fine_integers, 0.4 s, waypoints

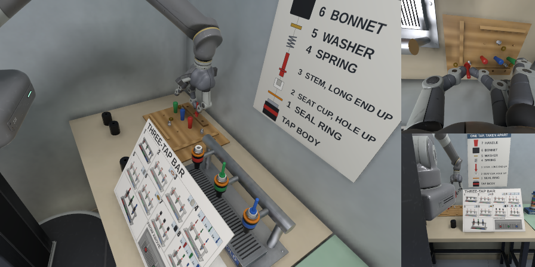R 679 161 188, -2 10 -100, -34 93 10, 3, tips 0 -15 175, 30 108 170, 0 12 177, -30 98 176. Camera 473 -584 703, 22 73 -65, 97 -24 6
67903,16070,18848,5440,-30828,-1561,324,0,-1492,17541,3034,10786,17042,0,1162,17722,-3034,9776,17570

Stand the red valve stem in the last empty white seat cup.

64926,2346,24039,5405,-30756,-1502,0,0,-828,17284,3034,10826,17021,0,182,17305,-3034,9765,17578
